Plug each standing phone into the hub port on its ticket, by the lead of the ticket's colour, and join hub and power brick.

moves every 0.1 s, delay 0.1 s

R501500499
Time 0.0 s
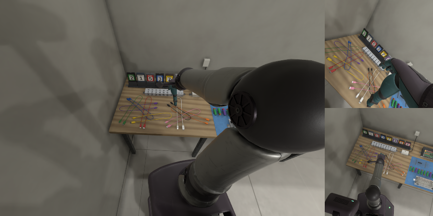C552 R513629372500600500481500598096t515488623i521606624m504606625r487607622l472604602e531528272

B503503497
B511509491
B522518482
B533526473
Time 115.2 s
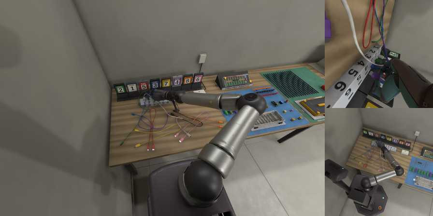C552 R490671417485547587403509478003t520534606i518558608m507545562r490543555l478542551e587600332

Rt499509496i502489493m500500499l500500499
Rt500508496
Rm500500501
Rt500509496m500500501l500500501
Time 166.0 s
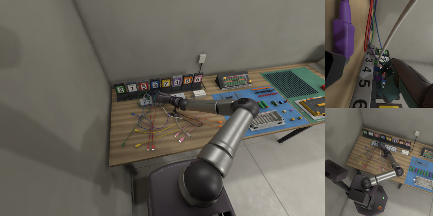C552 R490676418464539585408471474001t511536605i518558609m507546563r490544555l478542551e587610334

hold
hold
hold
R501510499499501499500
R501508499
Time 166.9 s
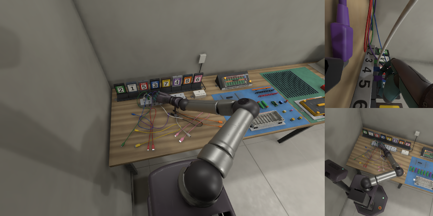C552 R490676418465540584408471476001t511536605i518558609m507546563r490544555l478542551e587609334

R501505499489502497500
R501505499488502497500
R501505498487501497500
R501505498487501497500
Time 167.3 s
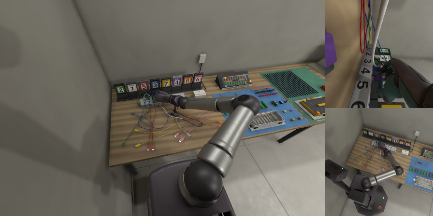C552 R490676417467549581407470480001t511536605i518558609m507546563r490544555l478542551e585605335

R501505498487501497500
R502505498488502497500
hold
R502506497496501498500
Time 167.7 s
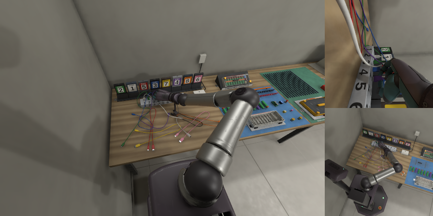C552 R490677417469560573406469485001t510536605i518558609m507546563r490544555l478542551e579595337

hold
hold
R502507497501500499500
R502507497503500500500
R502508497505499500500
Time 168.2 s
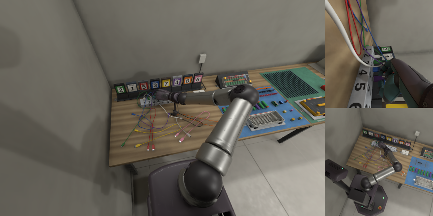C552 R490677417469561573406470486001t510536605i518558609m507546563r490544555l478542551e579595337

R502509496505499500500
R502510497504498500500
R502511497503498499500
hold
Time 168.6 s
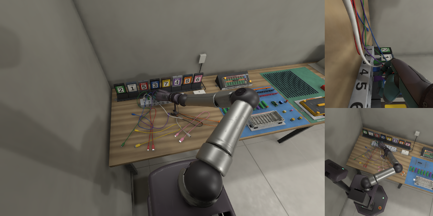C552 R490677417467557576407469483001t510536605i518558609m507546563r490544555l478542551e581598337

hold
hold
R502511497498499499500
R502511497497498500500
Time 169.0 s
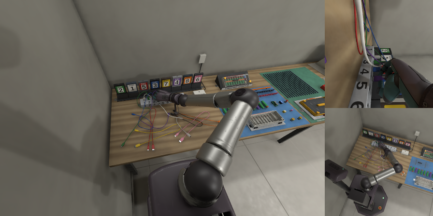C552 R490677418466555576407469481001t510536605i518558609m507546563r490544555l478542551e581599337

R502512497495497501500
R502513497495496502500
R502513497495496502500
R502514496496497502500
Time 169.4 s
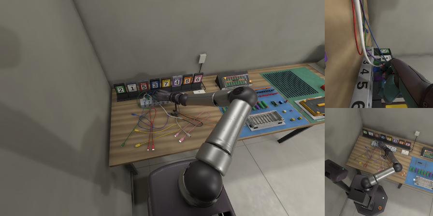C552 R490677417462557573409465479001t510536604i518558609m507546563r490544555l478542551e578597338

hold
R501513496
hold
hold
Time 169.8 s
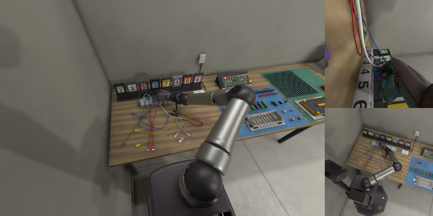C552 R490677417459558571410463478000t509537604i518559609m507546563r490544555l478542551e577597339

R500509496t511520489r500499500
R500506496t510514493i504483488m500499503r500498502l501500501
R500503496t507503499i501496495m500499506r500496504l501499503
R500501496t506494502i500505499m499499509r500499506l501498507
R500499496501500497500t506492502i499506499r500498506l500499504
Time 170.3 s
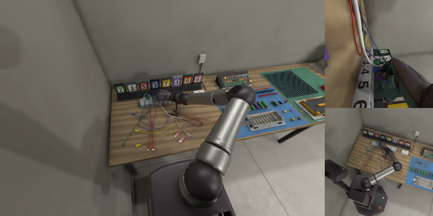C552 R490677417460558570410463479003t510535605i518561608m507544568r490540560l478540554e577596339

R499498496503500496500t508492502i500505499m499500508r500500504
R499496497506501494500t505496501i500504500m500500504r500500504l500500502
R499494499508502492500t502500500r500500504
R499494498510503491500r500500502
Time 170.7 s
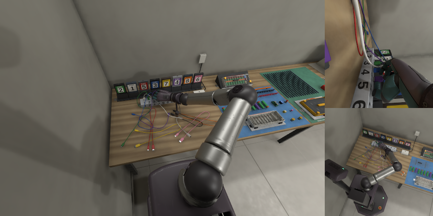C552 R490677416462558572408468478013t518528607i518566607m506544575r490540565l478540558e578595338

R499494498510503491500i499500500l501500501
R499494498510503491500i500498500
R499494499510503491500e517517491
R499494498510503490500l500499501e520523489
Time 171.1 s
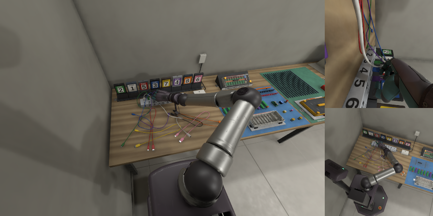C552 R490675416470553579405480478011t518529606i517566608m506544575r490540566l479540559e582596335

R499495498510503490500e523536487
R498495498510503490500e528556482
R498495498509502491500e528584476
R498495498508502492500e522590474
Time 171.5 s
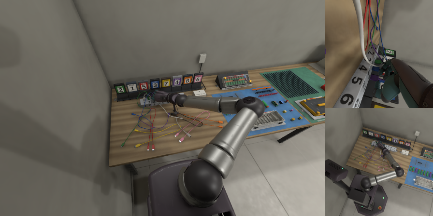C552 R490673416479547586402492480010t518529606i518565608m506544575r490540566l478539560e589606331

R500495498507502494500e513582475
R502495500506502495500e504555483
Re501531490
hold
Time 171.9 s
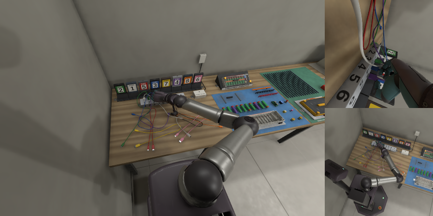C552 R490672416484542589402501482010t518529606i518565608m506544575r490540566l478539560e594633323

hold
hold
hold
Rt500504500i500495500
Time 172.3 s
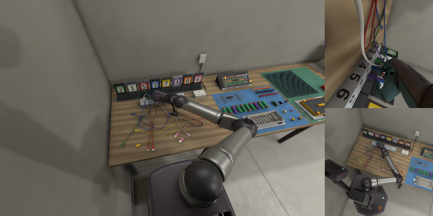C552 R490672416484542589402501482011t518529606i518565608m506544575r490540566l478539560e594634323

hold
Ri501495500
Rt500502500i501494500
Rt500502500i501495500
